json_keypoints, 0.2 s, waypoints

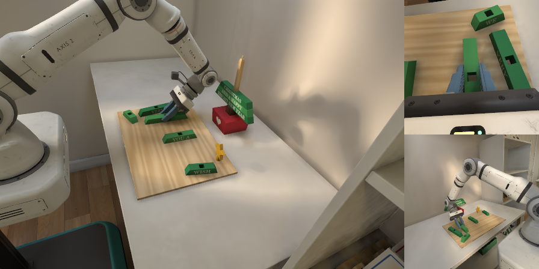R 505 163 26, -71 4 -71, 5 100 0, 25. Base. Camera 276 -553 529, 39 69 -61, 90 -43 9
{"arm": {"points": [589.8, 158.4, 111.0, 503.9, 140.4, 26.1, 506.3, 185.8, 26.2]}, "base": [0.0, 0.0, 0.000]}

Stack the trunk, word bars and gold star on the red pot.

{"arm": {"points": [589.9, 159.5, 117.0, 504.6, 152.4, 32.2, 505.6, 173.7, 32.1]}, "base": [-0.1, 0.0, 0.000]}
